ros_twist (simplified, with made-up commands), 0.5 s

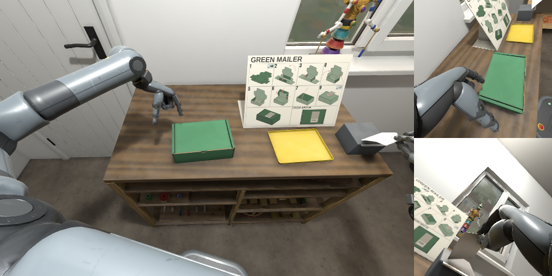R 616 -485 949, 87 23 -43, 42 12 90, 0, tips 16 41 123, 24 51 125, 6 53 124, -13 49 120. L 538 280 936, -41 -17 -90, -84 45 30, 63, tips 17 8 123, 28 -100 125, 6 -44 75, -13 -40 67. Base. Head 15 52. Camera 123 19 1404, 59 16 -79, 26 -97 0

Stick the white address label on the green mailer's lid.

right_twist: {linear: {x: -0.031, y: 0.223, z: 0.004}, angular: {x: 0.00, y: 0.00, z: 0.00}}
right_gripper: {position: 0.000}
right_thumb: {thumb_x: 0.001, thumb_y: 0.002, thumb_z: 0.000}
right_index: {index_x: -0.002, index_y: -0.001, index_z: 0.000}
right_middle: {middle_x: 0.000, middle_y: -0.003, middle_z: 0.001}
right_ring: {ring_x: 0.000, ring_y: 0.000, ring_z: 0.000}
left_twist: {linear: {x: 0.000, y: 0.000, z: 0.000}, angular: {x: 0.00, y: 0.00, z: 0.00}}
left_gripper: {position: 0.063}
left_thumb: {thumb_x: 0.000, thumb_y: 0.000, thumb_z: 0.000}
left_index: {index_x: 0.000, index_y: 0.000, index_z: 0.000}
left_middle: {middle_x: 0.000, middle_y: 0.000, middle_z: 0.000}
left_ring: {ring_x: 0.000, ring_y: 0.000, ring_z: 0.000}
cmd_vel: {linear: {x: 0.000, y: 0.000}, angular: {z: 0.000}}
head: {pan: 0.00, tilt: 0.00}
